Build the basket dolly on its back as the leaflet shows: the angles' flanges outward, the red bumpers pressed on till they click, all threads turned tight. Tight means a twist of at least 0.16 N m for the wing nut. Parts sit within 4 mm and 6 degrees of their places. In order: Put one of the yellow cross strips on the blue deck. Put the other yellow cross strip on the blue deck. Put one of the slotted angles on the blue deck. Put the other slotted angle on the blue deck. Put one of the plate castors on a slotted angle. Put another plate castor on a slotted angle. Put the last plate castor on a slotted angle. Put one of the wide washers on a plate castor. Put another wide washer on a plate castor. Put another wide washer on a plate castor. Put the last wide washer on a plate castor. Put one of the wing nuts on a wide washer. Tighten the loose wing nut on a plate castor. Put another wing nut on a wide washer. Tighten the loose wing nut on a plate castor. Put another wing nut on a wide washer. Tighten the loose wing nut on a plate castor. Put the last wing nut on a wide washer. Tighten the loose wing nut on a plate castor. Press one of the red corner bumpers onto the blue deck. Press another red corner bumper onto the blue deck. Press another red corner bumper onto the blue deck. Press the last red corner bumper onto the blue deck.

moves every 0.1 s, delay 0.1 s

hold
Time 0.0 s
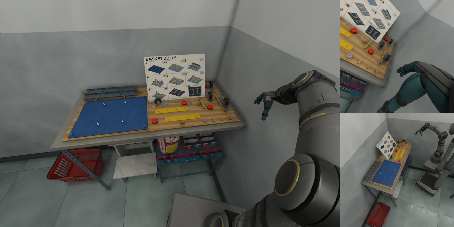C545 R595596350500600500520500598081t513490603i520589604m505590605e548550259 E511545

hold
Ri501500500
Rm501500500
Ri502500500m502500500
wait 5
B501502501
B503507503
R500500501 B506515506
B509523509
B512530512
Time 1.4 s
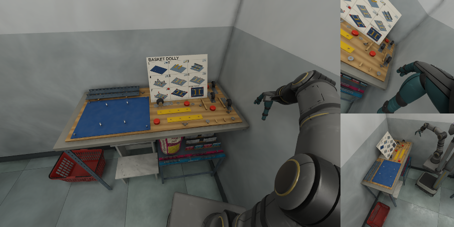C545 R595596350500600500520500598081t513490603i520589604m505590605e549550259 E511545

B515537515
B518543517
B520549519
B521554521
B523558523
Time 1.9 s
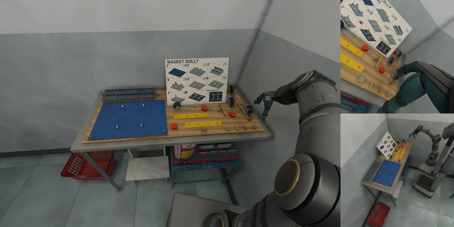C545 R595596350500600500520500598081t513490603i520589604m505590605e551550258 E511545

B524561525
B525564526
B526566526
B527567526
B526567527
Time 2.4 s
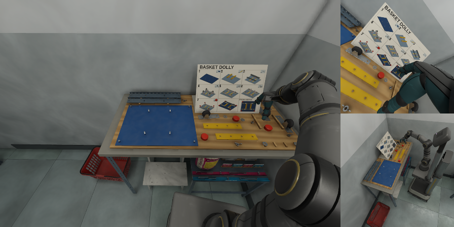C545 R595596350500600500520500598081t513490603i520589604m505590605e552550257 E511545

B526566526
B525564525
B524561524
B523558523
B522553522
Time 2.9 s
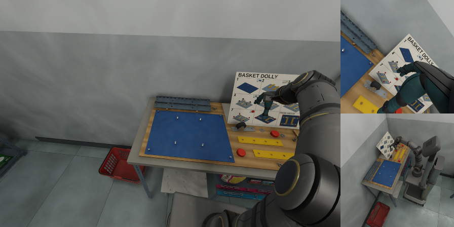C545 R595596350500600500520500598081t513490603i520589604m505590605e551550257 E511545

B519548520
B517542517
B515536514
B512530512
B509523509
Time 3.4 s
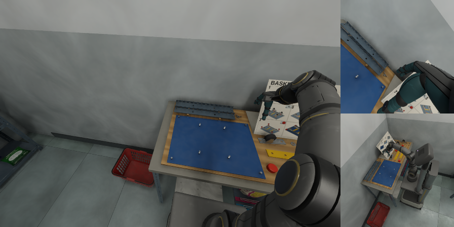C545 R595596350500600500520500598081t513490603i520589604m505590605e550550258 E511545

B506515506
B503507503
hold
hold
hold
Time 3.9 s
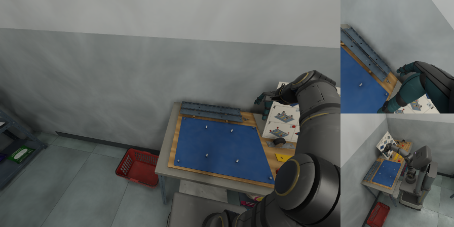C545 R595596350500600500520500598081t513490603i520589604m505590605e548550259 E511545

hold
R511507496t500503501i500494501m500496500
R523515492t500509501i500488501m500491500
R538525488t500511501i500486501m500488500
R547532487t500512500i500489500m500488500
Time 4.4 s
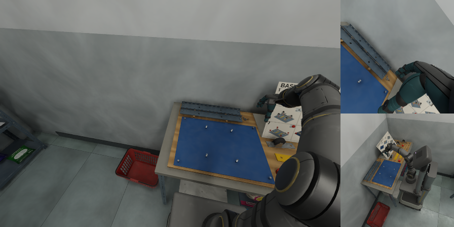C545 R600600348500600500520500598073t513495605i520580606m505583605e549550260 E511545

R554536485t500511500i500489500m500488500
R556537483t500511500i500489500m500488500
R557536480i500498500
R556535477t501515498i500494499m500494499
R555534473t500501500i500497500m500498500
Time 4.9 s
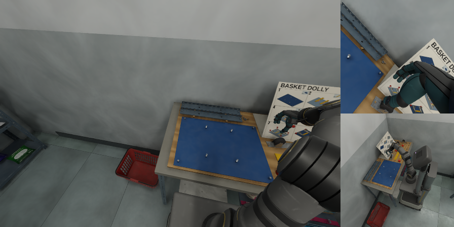C545 R624615340500600500520500598043t513511605i520566606m505566605e557553269 E511545

R555533470t500503500m500497500
R553532467t501517497i499491499m500490498
R551532466501500499500t500501500i500499500m500498500
R546532467
R539531470t499492501
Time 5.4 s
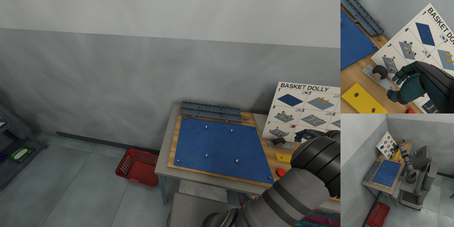C545 R648630326500600501520500598025t513522604i519560605m505560604e573562274 E511545

R526529479500500500500
R514525489i500501500
R505517497
hold
hold
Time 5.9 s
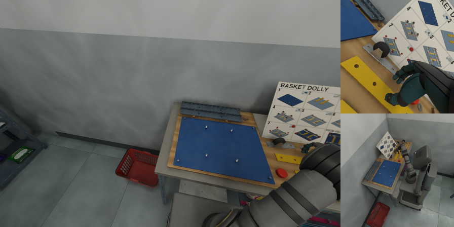C545 R657642319500600501519499598034t513516604i520562605m505562605e583569274 E511545

hold
R500499500
hold
R500499500
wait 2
R499506499
R497513498
R497518498
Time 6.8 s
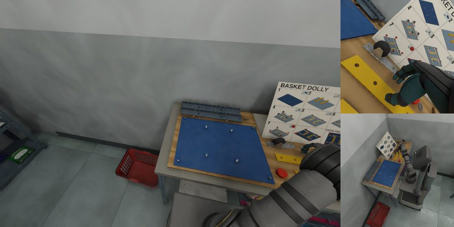C545 R657643319500600501519499598034t513516604i520562605m505562605e583569275 E511545

R498519499
R500516500
R500513500
hold
R500504500
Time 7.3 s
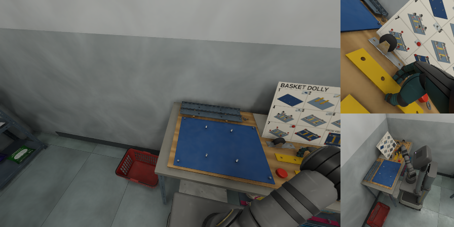C545 R656649318500600501520499598034t513516604i520563605m505563605e585571275 E511545

hold
hold
R500502500t501507499i500496499m500497499
R500501500
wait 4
R500501501t500506500i500497500m500497500
Rt500506500i500496500m500497500
Rt500507499m500496500
Rt500508498i499497499m500496499
Rt501509498i499496500m500495499
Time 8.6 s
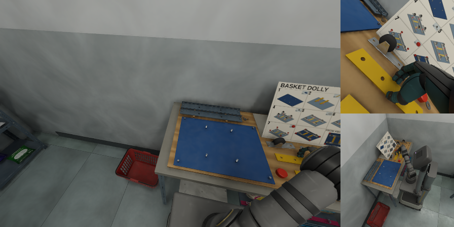C545 R656649318500600501520499598027t513521604i520559605m505561605e585571275 E511545

Ri499496499
Rt501511497i500495499m500494498
hold
Rt501513497i499494499m500493498
Rt501514496
R499501500t501515496m499492498
Rt502516495i499493498
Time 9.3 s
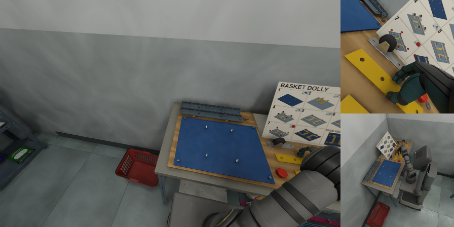C545 R656649318500600501520499598027t512521604i520559605m506561605e585571275 E511545

Rt502517495m500491497
Rt502519494i499492498
hold
Rt503521494i499491498m500490497
Rt503522493
Rt503523492i499490497m499489496
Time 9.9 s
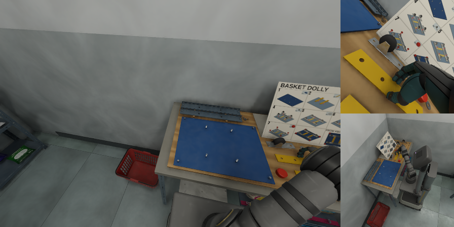C545 R656649318500600501520499598026t512521604i520558605m506561605e585570275 E511545

hold
Rt503524491i499489497m499487496
Rt504525491
R500500500t504526490i499488497m499487495
R500495500t504527489m499486495
R499488501500499500500
R494477503500493500500
R485469504500486500500
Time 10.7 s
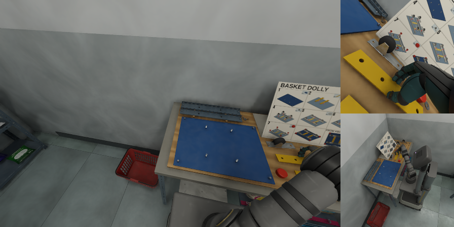C545 R656647318500600501519499598026t512521604i520559605m505561605e584570274 E511545

R473466507500479500500
R462469510500475500500
R455474513500474500500
R451479514500473500500
R449483514500473500500
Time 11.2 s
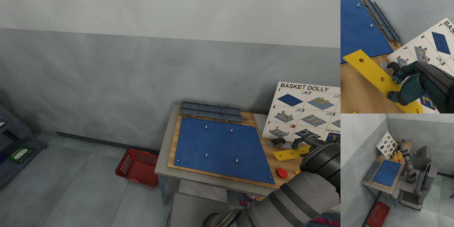C545 R642634322500600501485499599026t512522604i520559605m505561605e579565273 E511545

R449485514500473500500
R448487514500474500500
R448488515500474501500
R447490515500474501500
R447492515500474501500
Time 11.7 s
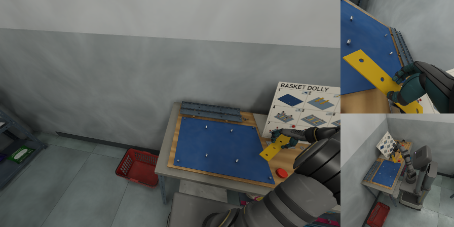C545 R619628328500600501447499585026t512522604i520559605m505561605e570559271 E511545

R447494514500473500500
R447496514500473500500
R448499514500472500500
R449503514500472500500
R452511514500471501500e492503514
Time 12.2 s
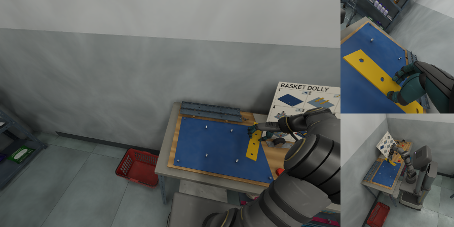C545 R595627335500600501417499555026t512522604i520559605m505561605e564556272 E511545

R458519512499473501500
R471525508499479501500
R485525504500487500500
R496518501
hold
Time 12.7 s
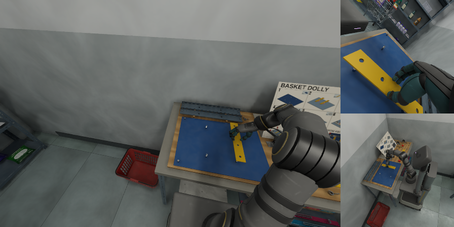C545 R581636339499600500403499525026t512522604i520559605m505561605e563559278 E511545

hold
R500499500500500500500
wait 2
R501502500500500501500
R501505499500500502500
R502508499500501502500
R501508499
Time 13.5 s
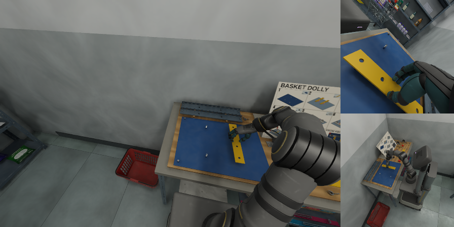C545 R581638339498600500403498524026t512522604i520559605m505561605e564560279 E511545

R500506500
R499504500
R500502500
R501501499
R502501499
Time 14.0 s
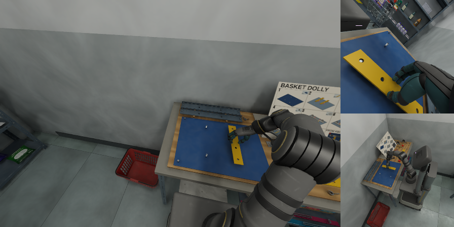C545 R581641338497600500403497525026t512522604i520559605m505561605e565560280 E511545

R502501500
R501502501t504527489i499487496
hold
R501501501
hold
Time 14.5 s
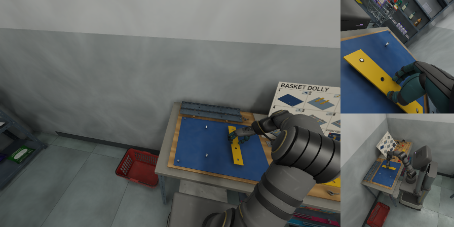C545 R581642338497600500403497525026t512522604i520559605m505562606e565561281 E511545

hold
hold
R500504500
R500508499
R500512499
R500511499
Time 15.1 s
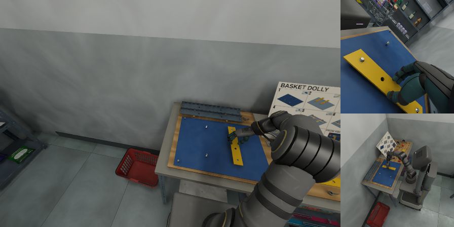C545 R581644338497600500403497525026t512522604i520559605m505562606e565561281 E511545

R500507500
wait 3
R500500500
Rt503519494i499492498m500490496
Rt502503499i500501499m500499498
R501499500t501491501i500508500m500505500
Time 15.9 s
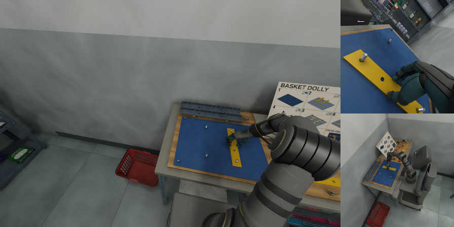C545 R581647338497600500403497525026t512522604i520559605m506562605e566562282 E511545

Rt501489500i500509500m500506500
Rt501487501
Rt500493500i500502500m500502500
R500500500t500498500
Rt500501500
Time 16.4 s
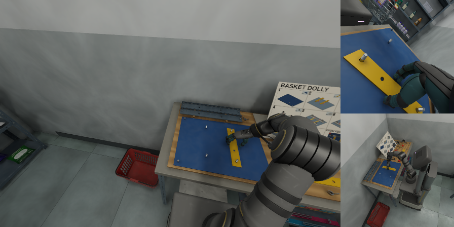C545 R581647338497600500403497525045t513510605i520567605m506567605e566562282 E511545

hold
R500498500
R501490500500501501500
R504483498500504501500
R516482493500512500500
R529487487500519500500
R545493480500526500500
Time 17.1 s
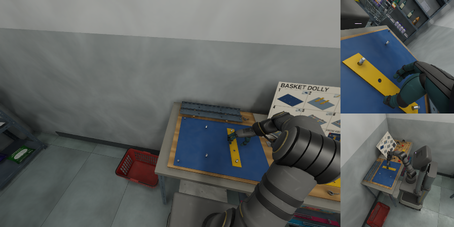C545 R583643337497600500405497530043t513511605i520567605m506567605e566561280 E511545

R557498474499529500500
R563500471499531499500
R565499470499531499500
R565498469500530499500
R565498469500529499500
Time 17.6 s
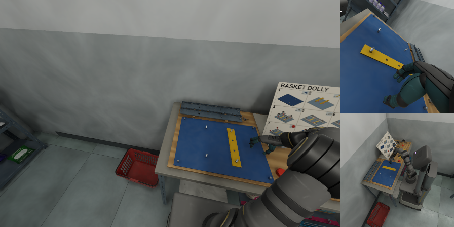C545 R607641326497600501427497568043t513511605i520567605m506567605e570560274 E511545

R564497468500529499500
R564496468499529499500
R563494468500529499500
R563493468500529499500
R563493468499529499500
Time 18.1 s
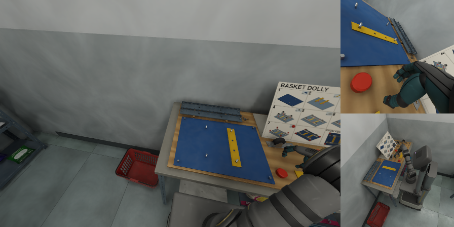C545 R636639312499600501465498594043t513511605i520567605m506567605e579564270 E511545

R562493469499529499500
R556496471499529499500
R546500476500526499500e515514498
R530507484500520500500
R516513493500513500500
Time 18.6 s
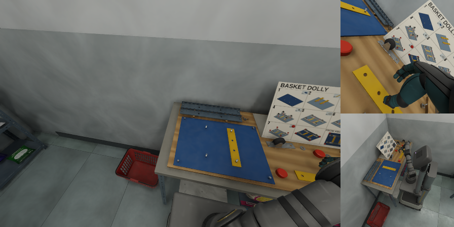C545 R662637298500600501509499600043t513511605i520567605m506567605e588570267 E511545

R506512498
hold
hold
hold
hold
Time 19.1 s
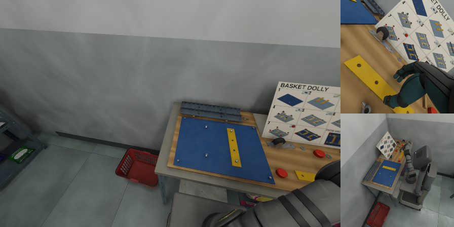C545 R666641296500600501520499598043t513511605i520567605m506567605e589572268 E511545

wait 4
R500508501t500505500i500496500m500495500
R500516502500500499500t500508499m500496499
R500520502t500502500i500498500m500499500
R500518501t500505500i500497500m500497500
R500515501t501516497i499491499m499491499
